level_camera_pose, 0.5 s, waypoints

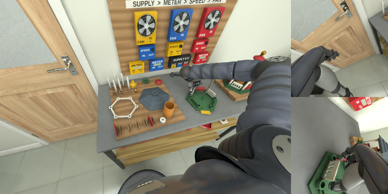R 337 539 535, 35 91 -22, 56 -1 83, 43, tips 15 5 125, 15 83 125, 6 44 69, -10 41 61, -22 40 55. L -462 291 120, 0 100 0, 41 0 -91, 96, tips 15 12 123, 21 -106 124, 4 -106 125, -13 -107 122, -28 -104 102. Base. Camera 603, 0 76 65, 100 0 0
R584635384535591478556499583043t500500500i500500500m500500500r500500500l500500500 L385573280500600500541500409096t500500500i500500500m500500500r500500500l500500500 B500500500

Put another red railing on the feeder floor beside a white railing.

R571619376531594484548499588047t500499500i500507500m500500506r500500504l501499503 L384573280500600500541500409096
